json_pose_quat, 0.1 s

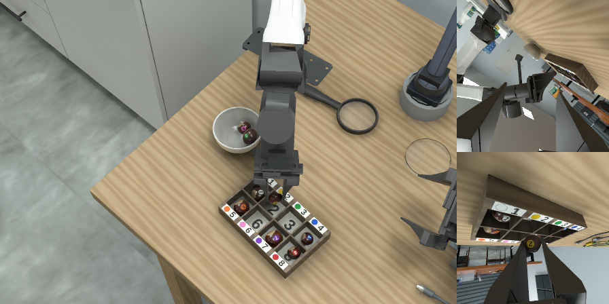R 382 -110 61, 54 36 -76, -55 83 0, 25. L 274 103 117, 3 -96 -27, 86 16 -48, 75. Camera 819 168 1093, -38 -34 -86, -60 80 -4
{"right": {"position": [0.382, -0.110, 0.061], "rotation": [0.329, -0.272, 0.899, 0.099], "gripper": 0.025}, "left": {"position": [0.274, 0.103, 0.117], "rotation": [0.309, 0.389, 0.697, -0.517], "gripper": 0.075}}

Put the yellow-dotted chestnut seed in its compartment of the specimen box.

{"right": {"position": [0.383, -0.110, 0.059], "gripper": 0.023}}
